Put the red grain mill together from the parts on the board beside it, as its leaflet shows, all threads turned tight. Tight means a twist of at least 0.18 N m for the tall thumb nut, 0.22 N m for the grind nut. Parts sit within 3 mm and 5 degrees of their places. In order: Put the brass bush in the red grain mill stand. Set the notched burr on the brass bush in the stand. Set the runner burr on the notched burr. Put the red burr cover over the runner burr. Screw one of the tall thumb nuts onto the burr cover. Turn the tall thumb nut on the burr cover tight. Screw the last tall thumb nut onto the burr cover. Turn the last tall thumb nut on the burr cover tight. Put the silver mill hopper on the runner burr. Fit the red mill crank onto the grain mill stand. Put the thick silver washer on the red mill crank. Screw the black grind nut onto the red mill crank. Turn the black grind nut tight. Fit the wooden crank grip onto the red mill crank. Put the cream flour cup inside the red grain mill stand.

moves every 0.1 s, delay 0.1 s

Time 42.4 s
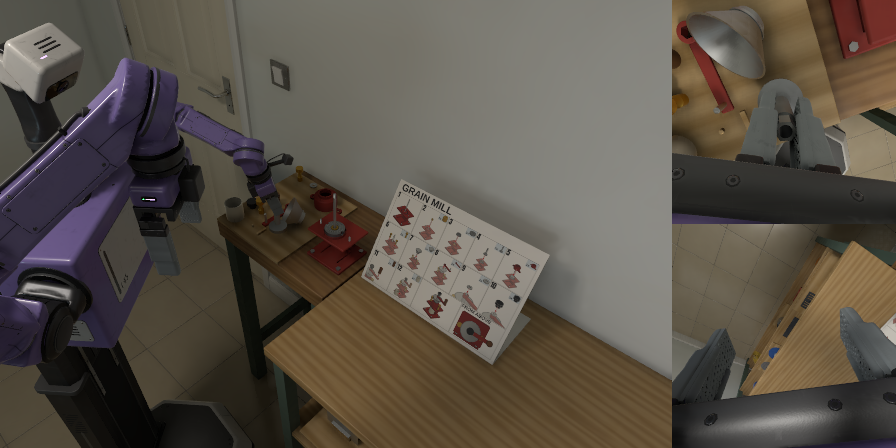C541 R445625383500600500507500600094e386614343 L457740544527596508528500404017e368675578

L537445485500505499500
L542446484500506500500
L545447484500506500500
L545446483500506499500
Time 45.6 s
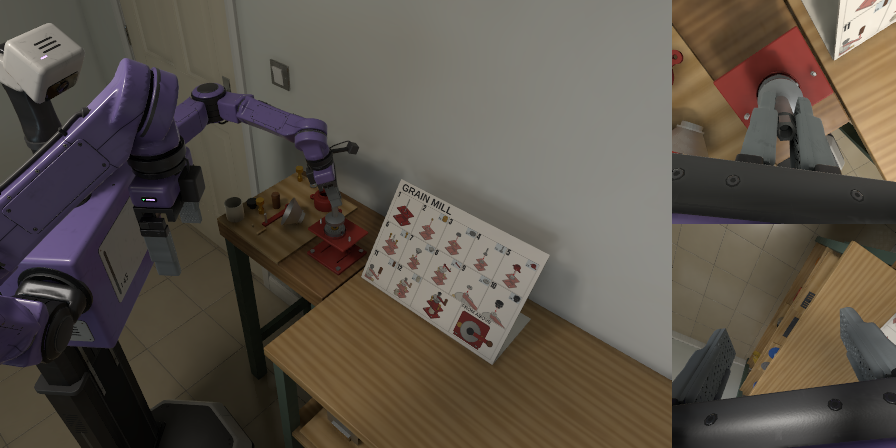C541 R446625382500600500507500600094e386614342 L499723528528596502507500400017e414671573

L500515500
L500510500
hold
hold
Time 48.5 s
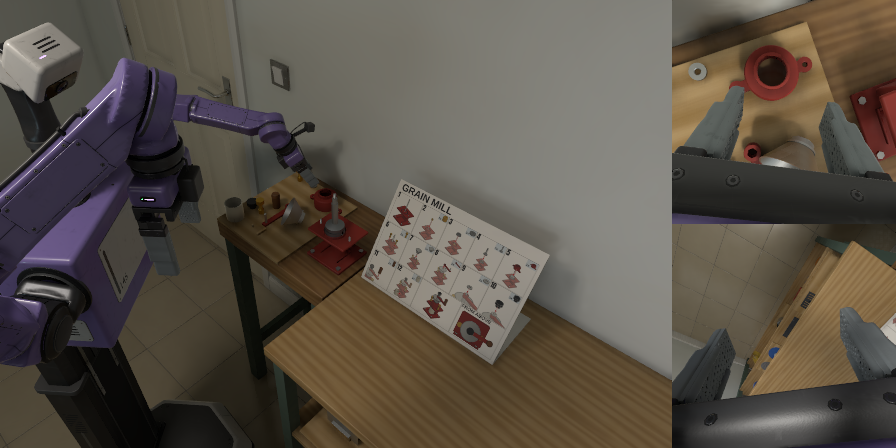C541 R445625383500600500507500600094e386614342 L482740580548587514529500404068e375675579

L511515509
hold
hold
hold
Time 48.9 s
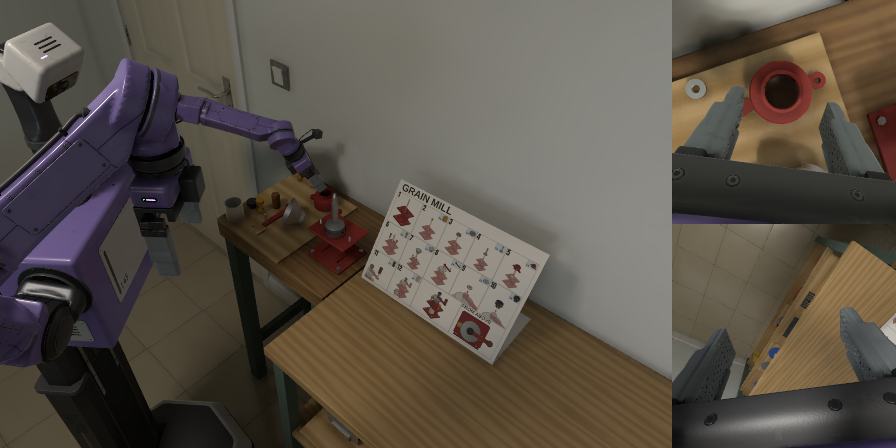C541 R446625382500600500507500600094e386614342 L485745583548587515530500404068e378675580

hold
hold
hold
L504508501
L509517502
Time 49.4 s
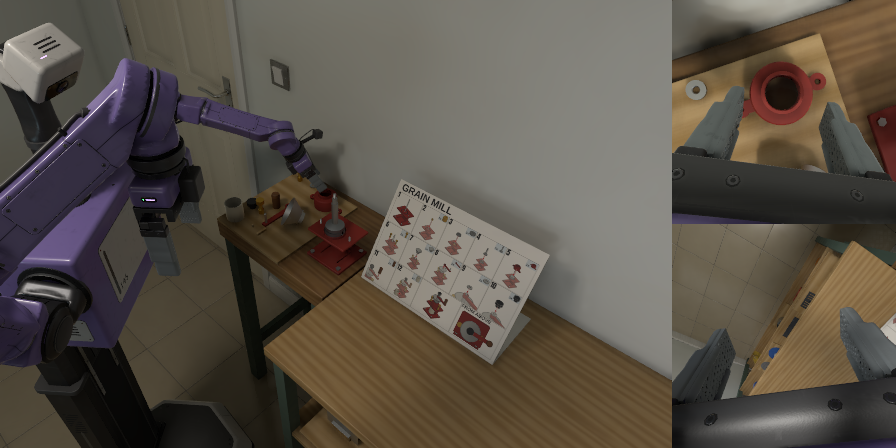C541 R445625382500600500507500600094e386614342 L486746583548586515530500404068e379675580

L513525504
L515528505
L514525505
L511520503
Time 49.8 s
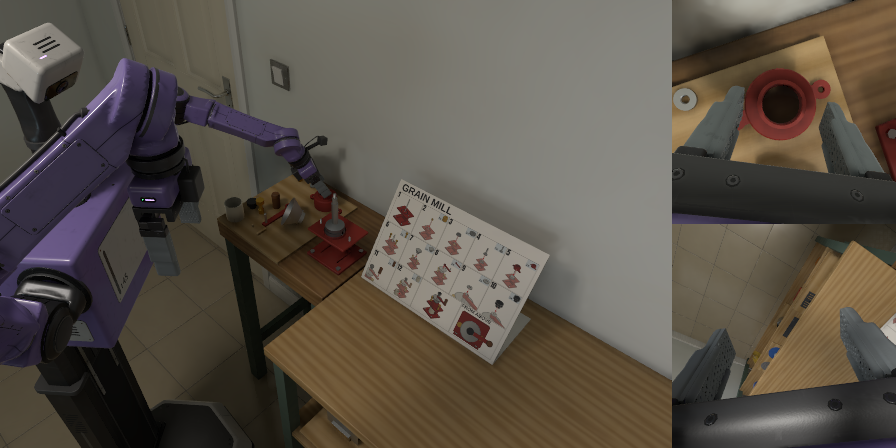C541 R445625382500600500507500600094e386614342 L490753584548587515530500404068e384675580

L507512502
hold
hold
L500500500500500500470
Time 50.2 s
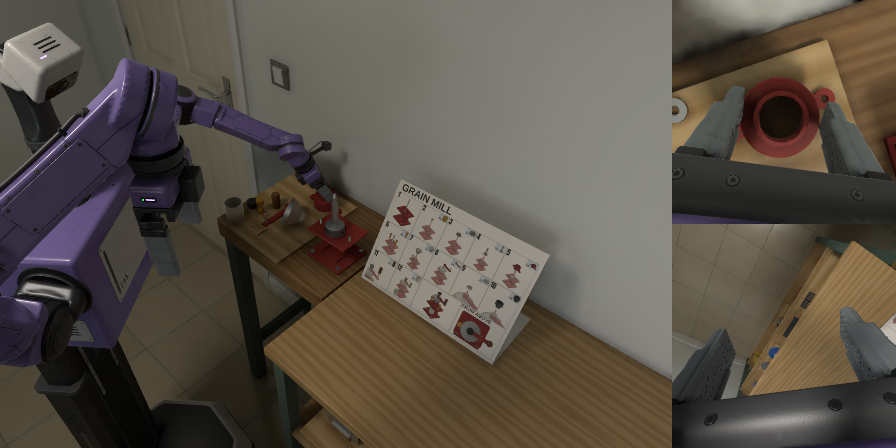C541 R445625382500600500507500600094e386614342 L492757585548586515530500404068e389676579

hold
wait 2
L499498499
L497488497
L494475493
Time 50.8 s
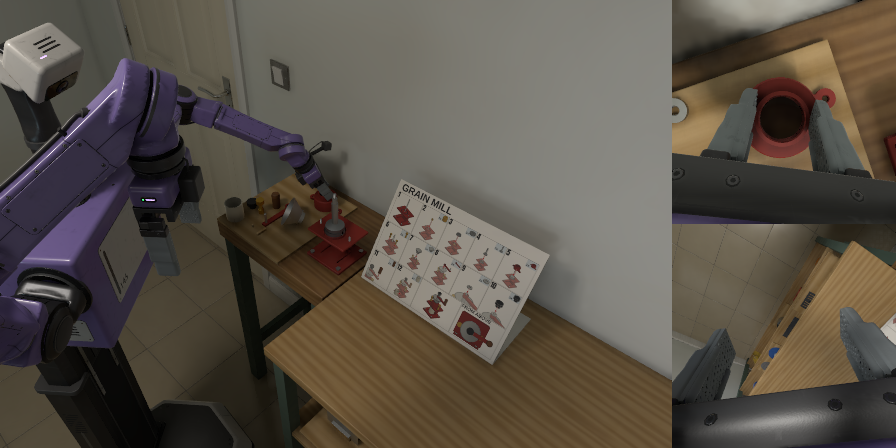C541 R445625382500600500507500600094e386614342 L492757585548587515530500404047e389676579

L491459490
L489448486
L489443481
L492442476
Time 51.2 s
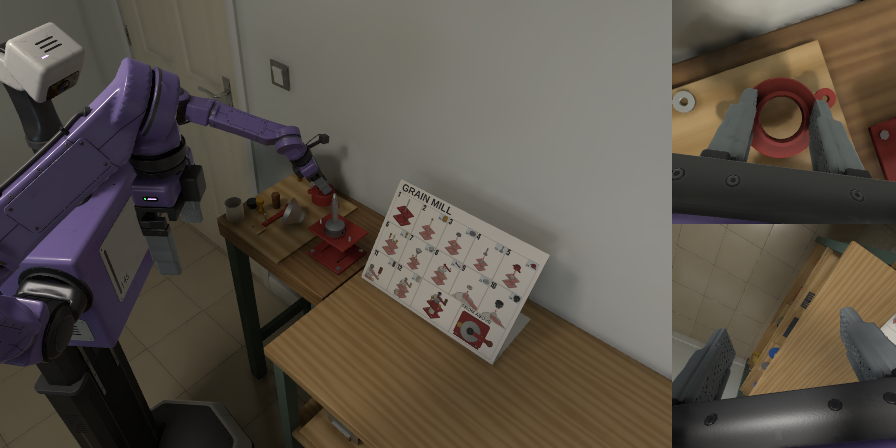C541 R446625383500600500507500600094e386614342 L490748583547587515530500405047e383676580

L496444470
L501445465
L506448458
L510450452
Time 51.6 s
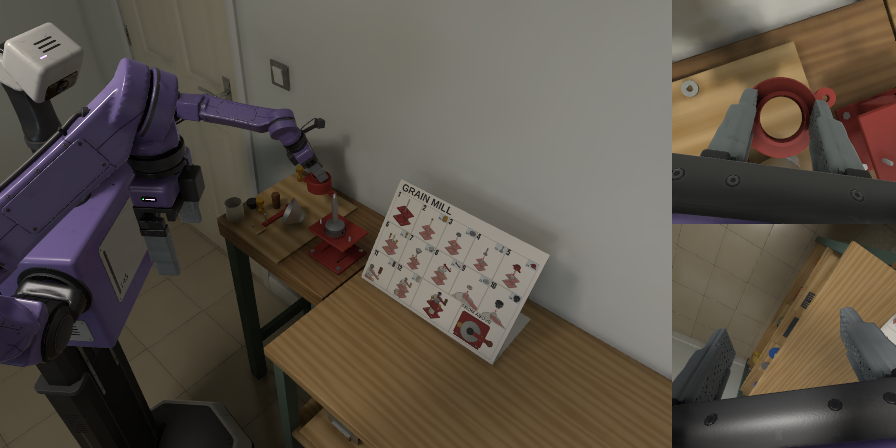C541 R446625383500600500507500600094e386614342 L488728573548587515530500405047e380675580

L513452448
L515453446
L515454446
L515455446
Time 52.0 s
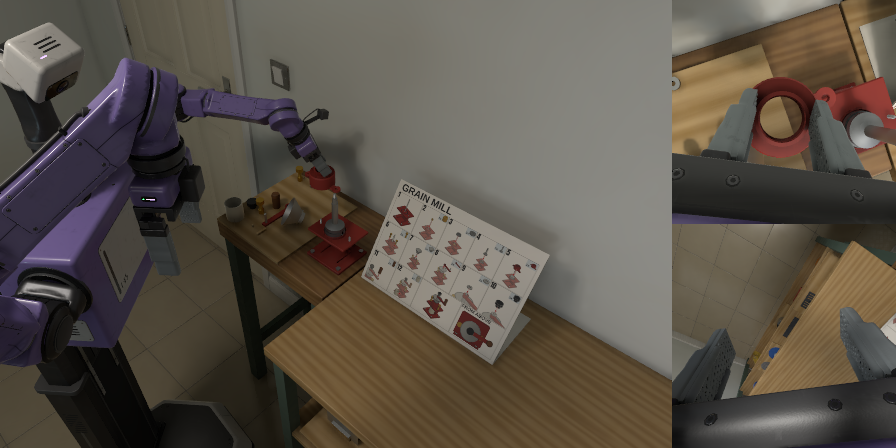C541 R445625383500600500507500600094e386614342 L491715559547587515530500404047e386674580

L515455446
L515456446
L514464447e545486488
L513475451e542489486
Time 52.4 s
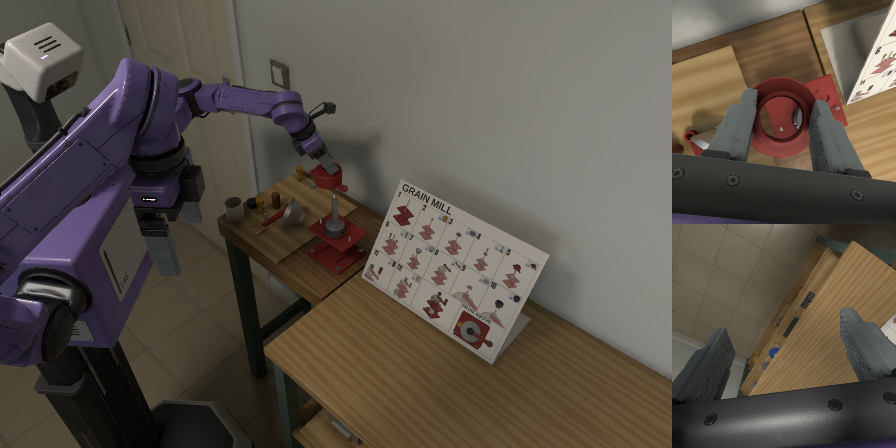C541 R446625383500600500507500600094e386614342 L496702542547587515530500404047e400669578

L510495463
L506510477
L502514490
hold
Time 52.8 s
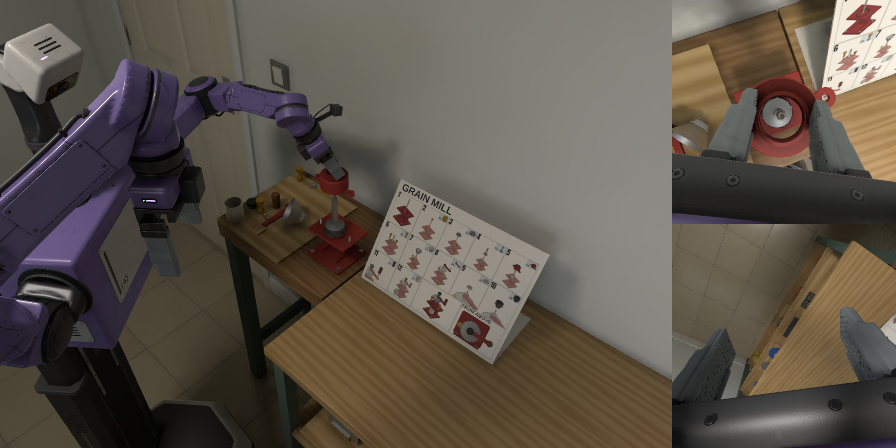C541 R446625382500600500507500600094e386614343 L500697529548587515530500405047e411667574

hold
hold
L499499499
hold
